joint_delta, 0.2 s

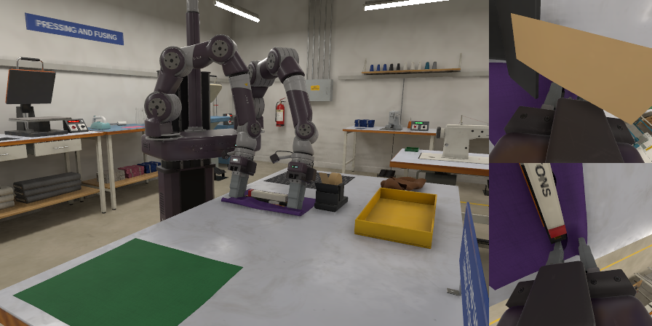R joints -45 20 45 103 -45 27 65, 304 -49 882, 13 -32 -94, 36 -87 35, 32. L joints -13 40 27 86 48 22 -9, 498 27 882, 13 -32 -94, 36 -87 35, 32. Torso joints 743. Base. Camera 1190 -677 1195, -79 59 -19, 60 80 0

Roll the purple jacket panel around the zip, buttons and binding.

R502500501500498499500499 L499501499499499500501500 B500500500
